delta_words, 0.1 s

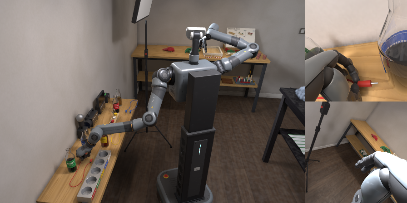R 445 566 1971, 0 100 0, -29 0 96, 96, tips 17 -13 122, 29 106 123, 6 107 125, -18 107 121. L -448 1069 1140, 0 98 19, 89 -9 44, 0, tips 17 -36 107, 24 -52 109, 6 -45 63, -14 -42 56. Base. Camera 1084, 0 49 87, 100 -1 0

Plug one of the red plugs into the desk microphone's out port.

R right 0t500500500 L up 9 away 1 tipaway 0 open 1t502495498i500506497m500500500r500500500 B500500500
